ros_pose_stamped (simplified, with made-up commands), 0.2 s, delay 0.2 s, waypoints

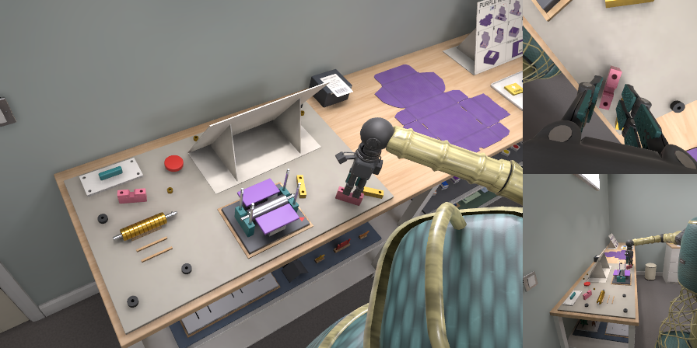R 480 -553 86, 0 0 -100, 52 -85 0, 36. Base. Camera 130 248 1097, 43 -46 -78, -65 -76 10
pose: {position: {x: 0.4801, y: -0.5534, z: 0.0858}, orientation: {x: -0.962, y: -0.271, z: -0.002, w: 0.001}}
gripper: {position: 0.0355}
base: {forward: 0.0000, left: 0.0000, turn_left: 0.000}

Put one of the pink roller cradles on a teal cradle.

pose: {position: {x: 0.4797, y: -0.5536, z: 0.0687}, orientation: {x: -0.962, y: -0.271, z: -0.002, w: 0.001}}
base: {forward: 0.0001, left: 0.0000, turn_left: 0.001}
